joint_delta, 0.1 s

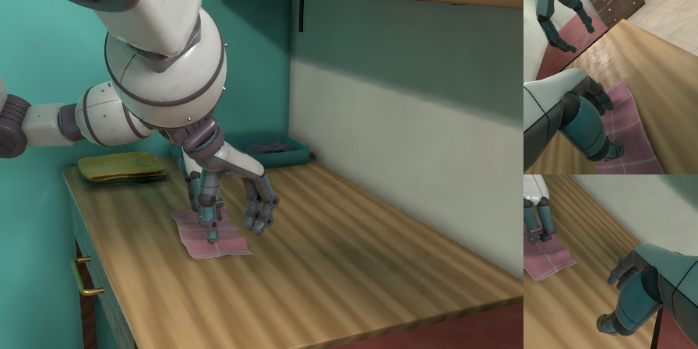R joints 103 52 -127 122 27 -45 82, 565 -161 120, -1 -1 -100, 94 34 -1, 62, tips 21 17 153, 30 99 155, 6 99 155. L joints 29 27 -26 102 62 -82 -56, 568 109 49, 6 2 -100, -6 100 1, 62, tips 21 -17 153, 30 -99 155, 6 -99 154. Torso joints 553. Base. Camera 288 -1158 543, 30 91 -30, 95 -31 1

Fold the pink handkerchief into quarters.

R500501500502499499500501t500499500i500500500m500500500 L520496484452540476445501t500500500i500500500m500500500 B500500500
